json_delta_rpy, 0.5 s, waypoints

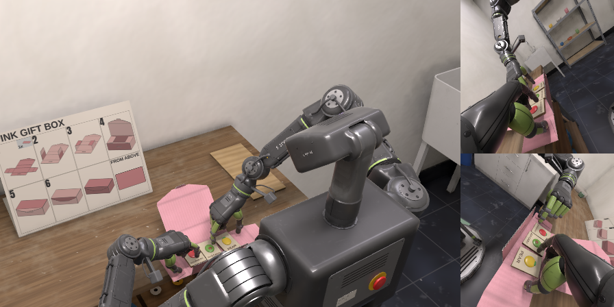R 423 -12 25, -3 -2 -100, 2 100 -2, 46, tips 15 5 125, 15 88 126, 6 44 74, -10 40 66, -21 39 60. L 383 138 33, 3 -41 -91, -7 91 -41, 28, tips 15 -17 124, 15 -78 126, 6 -44 74, -10 -40 66, -22 -39 60. Base. Camera -503 637 1166, 66 -46 -60, -54 -84 5

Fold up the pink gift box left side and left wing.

{"right": {"position": {"x": -1.4, "y": -2.2, "z": -8.3}, "rotation": {"roll": -1.5, "pitch": 0.2, "yaw": 0.1}, "grip": 0.47, "thumb": {"thumb_x": 0.4, "thumb_y": -0.6, "thumb_z": 0.1}, "index": {"index_x": 0.2, "index_y": 0.0, "index_z": -0.9}, "middle": {"middle_x": 0.0, "middle_y": 0.1, "middle_z": 0.0}, "ring": {"ring_x": -0.1, "ring_y": 0.1, "ring_z": -0.1}, "little": {"little_x": 0.4, "little_y": 0.0, "little_z": -0.3}}, "left": {"position": {"x": 0.4, "y": 9.1, "z": 20.9}, "rotation": {"roll": -4.6, "pitch": -0.4, "yaw": -0.5}, "grip": 0.29, "thumb": {"thumb_x": -0.1, "thumb_y": -0.4, "thumb_z": -1.0}, "index": {"index_x": 0.0, "index_y": -0.7, "index_z": 0.0}, "middle": {"middle_x": 0.2, "middle_y": -0.1, "middle_z": -0.5}, "little": {"little_x": 0.2, "little_y": 0.1, "little_z": 0.0}}}
